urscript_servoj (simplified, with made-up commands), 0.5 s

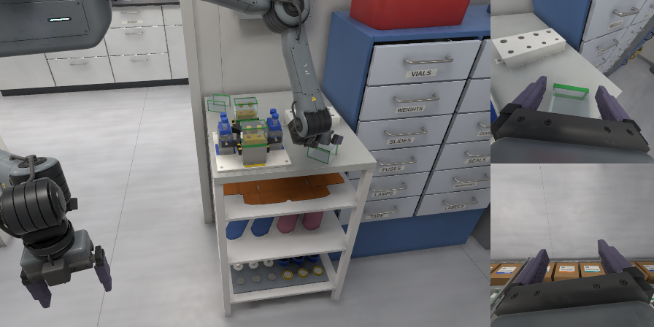R joints 20 -7 -42 82 37 -104 6, 463 14 132, 0 0 -100, 0 100 0, 94. L joints 21 75 -85 73 -69 -46 51, 53 754 80, -50 71 -50, 82 58 0, 94. Torso joints 609. Base. Camera 904 200 679, -77 24 -59, 31 95 -1
right: servoj([0.3548, -0.1226, -0.7293, 1.4230, 0.6430, -1.8165, 0.0972])
right: rq_move(0)
left: servoj([0.3726, 1.3122, -1.4765, 1.2760, -1.2099, -0.7982, 0.8945])
left: rq_move(0)
set_torso([0.609])
set_base([0.000, 0.000, 0.0000])

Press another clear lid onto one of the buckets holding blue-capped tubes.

right: servoj([0.3559, -0.1230, -0.7294, 1.4229, 0.6430, -1.8175, 0.0975])
left: servoj([0.3926, 1.1791, -1.5644, 1.0819, -1.1017, -0.7488, 0.8303])
